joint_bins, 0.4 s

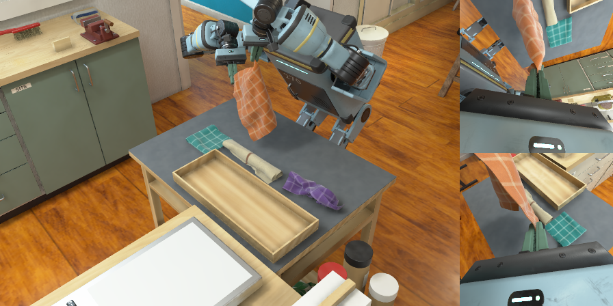R joints 120 35 -54 125 80 -76 27, 466 -24 1067, 43 65 -63, 87 -49 8, 2. L joints 158 27 -78 70 -49 107 119, 485 113 1214, -7 -39 -92, 84 -52 15, 3. Torso joints 307. Base. Camera 1408 1125 1890, -48 -62 -62, -76 65 -6

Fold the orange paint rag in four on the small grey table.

137 139 132 116 161 119 98 11 124 120 131 126 127 130 108 11 128 128 128 128
